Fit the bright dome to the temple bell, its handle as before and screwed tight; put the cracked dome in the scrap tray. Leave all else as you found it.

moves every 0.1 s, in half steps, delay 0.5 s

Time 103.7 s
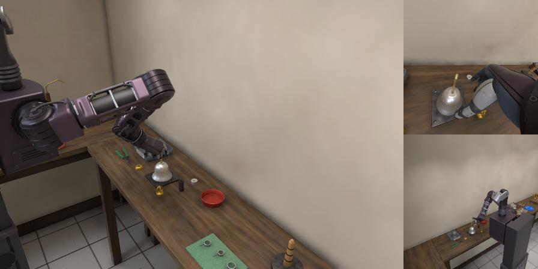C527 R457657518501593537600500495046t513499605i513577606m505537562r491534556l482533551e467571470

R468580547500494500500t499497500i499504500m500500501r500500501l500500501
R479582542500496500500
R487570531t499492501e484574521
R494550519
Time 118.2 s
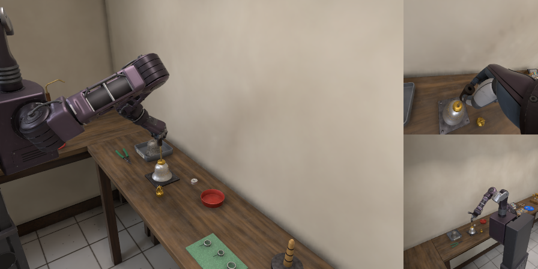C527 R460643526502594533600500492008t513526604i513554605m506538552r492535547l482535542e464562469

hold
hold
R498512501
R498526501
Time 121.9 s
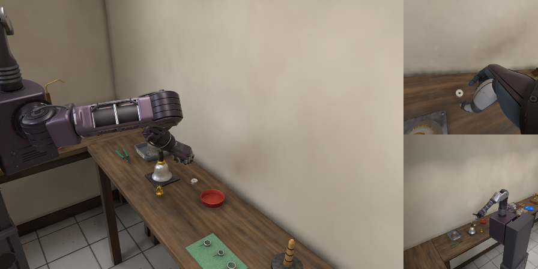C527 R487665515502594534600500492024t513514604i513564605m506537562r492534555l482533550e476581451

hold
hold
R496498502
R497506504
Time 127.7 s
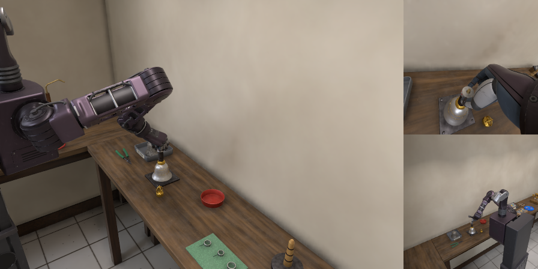C527 R461655527503594535600500493014t513520604i513556605m506537554r492536548l482535544e466572472

Rt500495500i501506500m500500502r500500501l500500501
Ri500505500m500499505r500498503l500499503
Rt500499500m500499506r500499502
Rm500500505r500498503l501499504
R497494499t500493500i500507500r500498503
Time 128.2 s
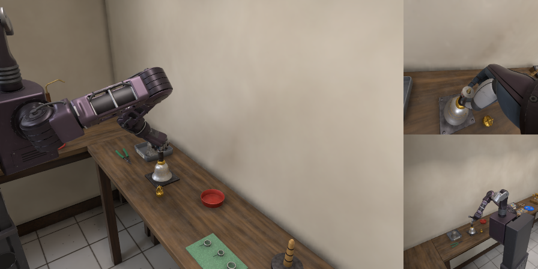C527 R461655527503594534600500493016t513519604i512558605m506537554r492536548l482535544e466572472

R496488496m500500502l501499502
R496476491r500500502l500500501
R496462487l500500501
R497458486l500500501
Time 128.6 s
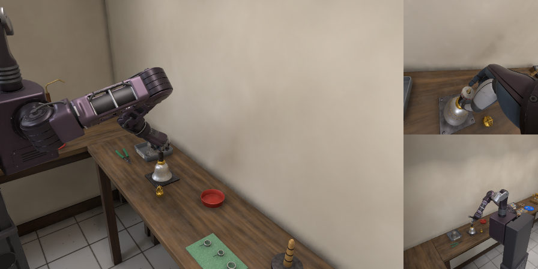C527 R461655527503594534600500493023t512515604i513563605m506536559r492535551l482534546e466572472

R497468490r500501501
R497482495
hold
hold
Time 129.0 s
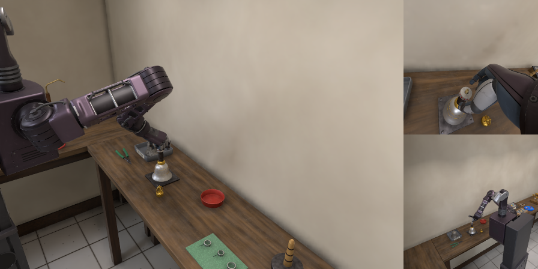C527 R461653526502594534600500493032t512509604i513570605m506536562r492533554l482533549e467570470

hold
Ri500501500m499500501
Rt500496501i501506501m499501510
Rt500489501i504512501m499511529
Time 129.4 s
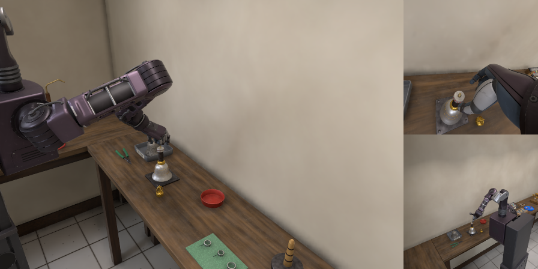C527 R461646523503594535600500493033t512508604i513570605m506536562r492534555l482533550e467565467

Rt500485499i505516499m499537539
Rt500487498i506512498m501549530
Rm501535512
Rm501522501
hold
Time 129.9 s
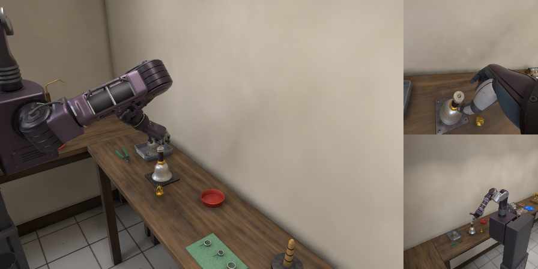C527 R461646523503594534600500493038t512505605i513575606m505536569r492534555l482533550e467565466

hold
hold
hold
R496488497500498500500e496482496
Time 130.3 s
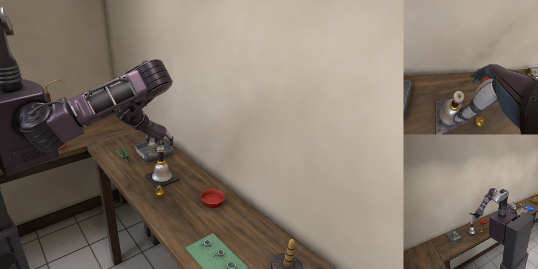C527 R461646523503594534600500493081t512490603i520589604m505582605r492534555l482533550e467565466

R496480493497496499500t500509501i500493501m500493500e496476491
R498490483492490497500t500516501i500486501m500487500
R499510471487482497500t500515501i500486501m500487501
R500530460483476497500t500512500i500489500m500488500
R499544453480472496500t500506500i500490500m500488500
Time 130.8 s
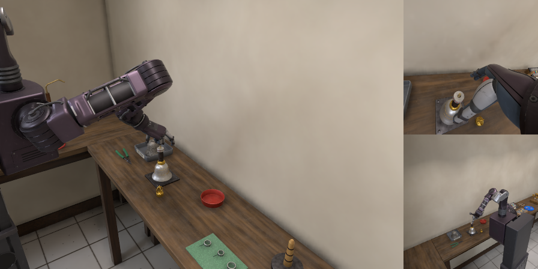C527 R461646523503594534600500493081t512490603i520589604m505590605r492534555l482533550e467565466

R499550453480470496500t500506500i500496500m500495500
R499550453479472495500i500496500m500495500
R499552453478472496500t500505500i500499500m500499500
R499554453479472497500t500501500i500498500m500497500e514536484
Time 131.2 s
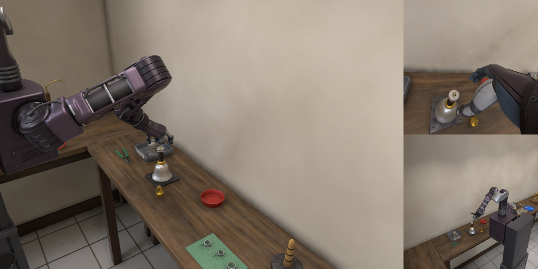C527 R461645519501595530600499500061t512504605i520576606m505578605r492534555l482533550e467562464

R499564458483476497500t501505499i500497499m500497499e524560472
R498572465486480498500t500499500i500499500m500499500e523576475
R498562479490488498500e517570480
R498540492e510554484
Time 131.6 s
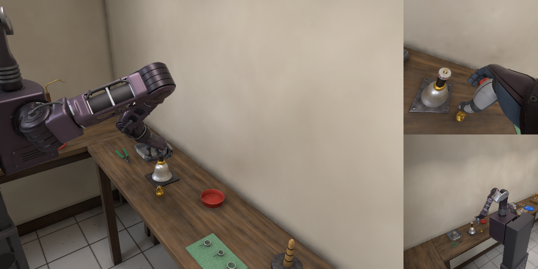C527 R461655509499599515598497522045t512511605i520568606m505569605r492534555l482533550e470566460

R497518499499498498500t500499500e507526487
hold
hold
hold
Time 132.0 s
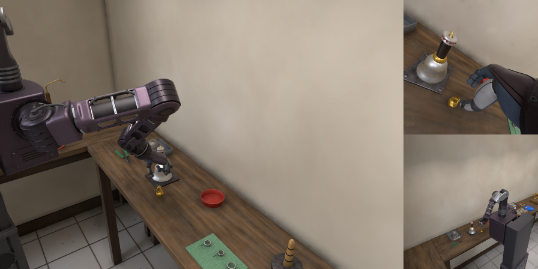C527 R462669499499600502592500540038t513515604i520565605m505565605r492534555l482533550e474578456

R498510501
R499522503e504526494
R499534503
R498542501
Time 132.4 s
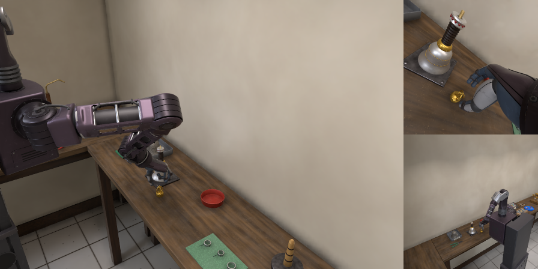C527 R462675498500600500591500542041t512513604i520566606m505566605r492534555l482533550e475585454

R498544501e501540497
R498540501t500505500i500495500m500495500
R498526501503502501500
R496514502t500505500i500494500m500495500e499520494
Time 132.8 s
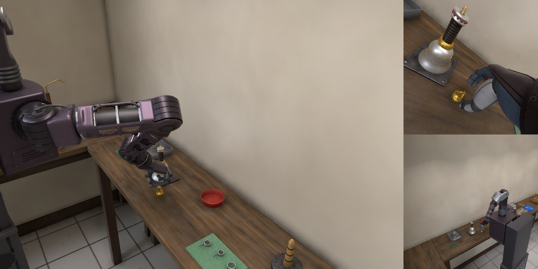C527 R462677498500600500591500542041t512513604i520566606m505566605r492534555l482533550e475588454

R498506501500500500500t500504500i500494500m500495500e502516486
Rt500504500i500494500m500495500e502512486
Rt500504500i500494500m500495500
R497500499t500504500i500494500m500495500
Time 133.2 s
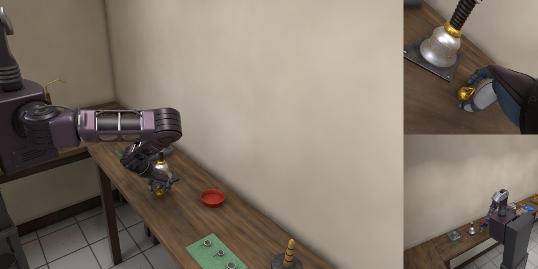C527 R462686498500600499591500542039t513514604i520565606m505565605r492534555l482533550e475596454

Rt500505499i500497499m500497499
Rt501517495i499492497m500493497r500500498l500500498
Rt503527490i498488495m500489494
Rt503530488i498486495m499487494r500500497
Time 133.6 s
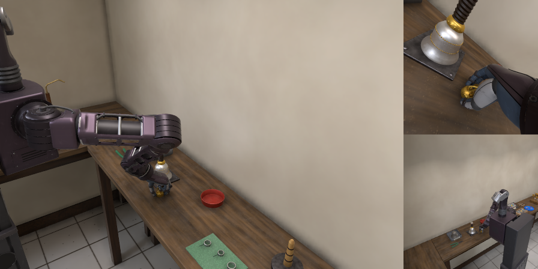C527 R462689498500600500591500542026t513519605i520557606m505558605r492534555l482533550e475600452

R498496501i497485495m499485494l501500498
R498484501t503528489r499500498
R498466501r499500498l501500498
R498440505500494500500i498484494r500500498l500500498
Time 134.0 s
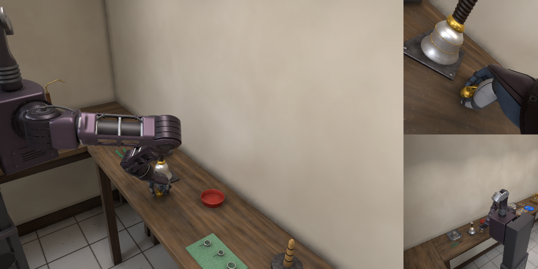C527 R462689498500600500591500542023t513520605i520555605m505556605r492534555l482533550e475600452

R498418510500488500500
R497414517500480500500r500500498l500500498
R496416524500472500500
R496428529500466500500e501462462
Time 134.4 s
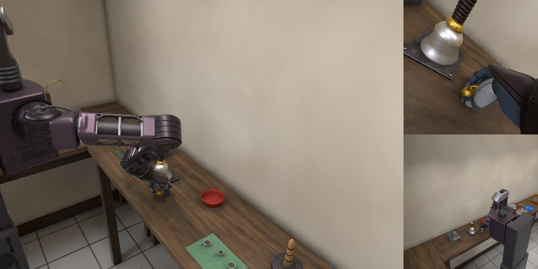C527 R462687498500600500591500542021t512522604i520555605m504556605r492534552l483533547e475599451

R496440531500464500500e503484456
R498450532500464500500r500501499l500501499e502492463
R498456532500462500500e498492474
R498462532500462500500e500490478
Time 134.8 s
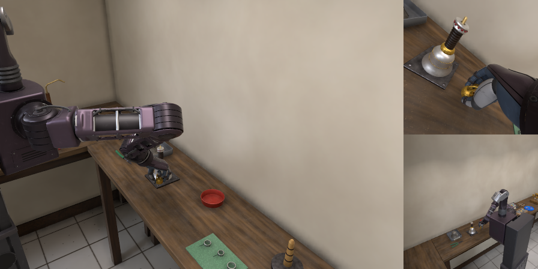C527 R462672500500600500587500549021t512522604i520554605m504556605r492534550l482533545e477587447

R497466530500464500500e499492485
R497470530500464500500r500501499l500501499
R496474533502462499500
R498474532502462499500e497488504
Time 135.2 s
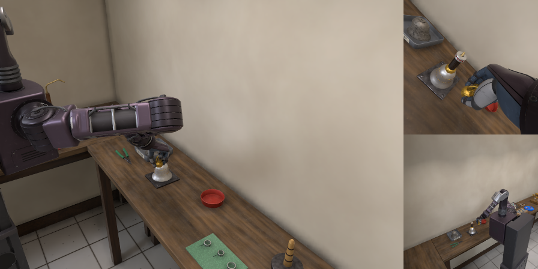C527 R461658507499600500571500570021t512522604i520554605m504556605r492534548l482533544e477581440

R497476530500464500500e498494505
R497480530500464500500
R496482531500462500500
R496486531500462500500
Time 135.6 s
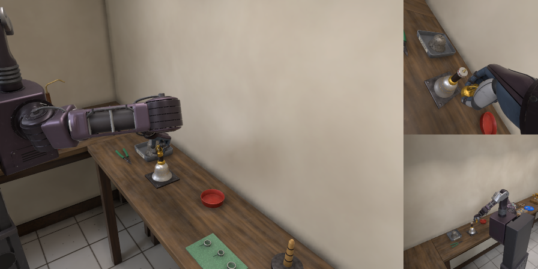C527 R461651513499600500549501587021t512522604i520554605m504556605r492535548l482534543e476579437

R496494529502466499500
R497510521502476499500
R499520512499486498500
R498516505
